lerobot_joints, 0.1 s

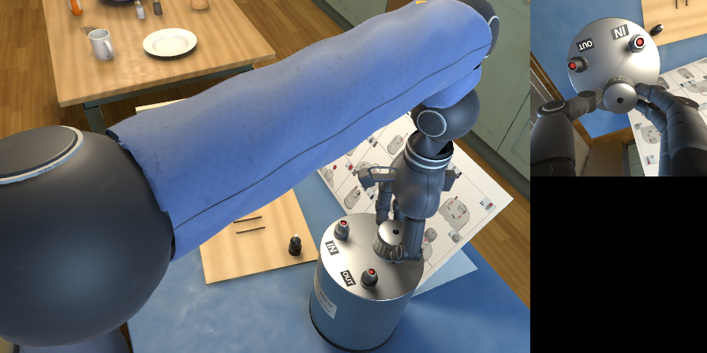R joints 104 31 -108 70 -84 15 52, 945 -292 255, 0 0 -100, 24 97 0, 50, tips 0 -36 176, 15 36 178, -15 38 178. Torso joints 785. Base. Camera 651 -658 845, 13 67 -73, 98 -19 0
{"j1.pos": 103.8, "j2.pos": 30.8, "j3.pos": -107.7, "j4.pos": 69.7, "j5.pos": -84.1, "j6.pos": 14.6, "j7.pos": 51.7, "grip.pos": 33, "thumb_x.pos": 0.0, "thumb_y.pos": -35.9, "thumb_z.pos": 176.4, "index_x.pos": 15.2, "index_y.pos": 35.8, "index_z.pos": 178.0, "middle_x.pos": -15.2, "middle_y.pos": 37.6, "middle_z.pos": 177.7, "t1.pos": 784.8, "forward.pos": 0.0, "left.pos": 0.0, "turn_left.pos": 0.0}

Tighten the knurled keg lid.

{"j1.pos": 103.8, "j2.pos": 30.6, "j3.pos": -107.4, "j4.pos": 69.6, "j5.pos": -84.7, "j6.pos": 14.3, "j7.pos": 75.2, "grip.pos": 23, "thumb_x.pos": 0.0, "thumb_y.pos": -26.7, "thumb_z.pos": 174.3, "index_x.pos": 15.2, "index_y.pos": 26.8, "index_z.pos": 177.0, "middle_x.pos": -15.2, "middle_y.pos": 27.6, "middle_z.pos": 176.7, "t1.pos": 784.7, "forward.pos": 0.0, "left.pos": 0.0, "turn_left.pos": 0.0}
